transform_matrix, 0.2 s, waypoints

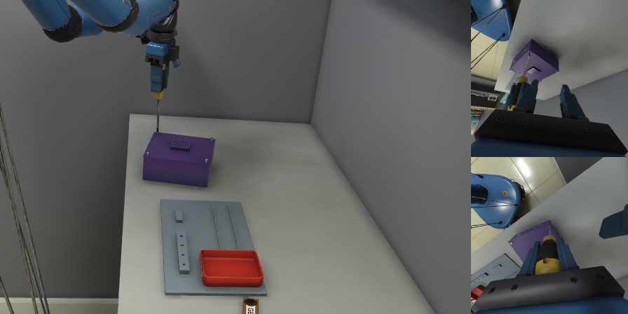R 525 244 214, 2 2 -100, 72 69 3, 32. L 588 329 247, 11 -59 -80, 99 7 9, 44. Base. Camera -186 -1236 735, 51 76 -40, 85 -51 11
right matrix: -0.692 0.722 0.023 0.525 0.722 0.691 0.023 0.244 0.000 0.033 -0.999 0.214; gripper: 0.032
left matrix: -0.003 0.993 0.114 0.588 0.807 0.070 -0.587 0.329 -0.591 0.090 -0.802 0.247; gripper: 0.044
base: 0.000 0.000 0.000

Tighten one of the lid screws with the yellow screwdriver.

right matrix: -0.624 0.781 0.020 0.525 0.781 0.624 0.025 0.243 0.007 0.031 -0.999 0.212; gripper: 0.000
left matrix: -0.003 0.994 0.114 0.588 0.807 0.070 -0.586 0.329 -0.591 0.090 -0.802 0.247
